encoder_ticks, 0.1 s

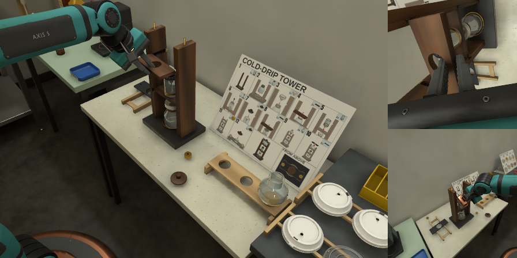R joints 1 -14 114 -15 50 -63, 623 -53 294, 51 -21 -83, -78 30 -55, 15. Base. Camera -48 -600 804, 65 37 -67, 50 -87 0
2058,1887,3340,1876,2615,1332,15,0,0,2048

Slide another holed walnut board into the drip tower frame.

2065,1894,3335,1888,2610,1309,12,0,0,2048
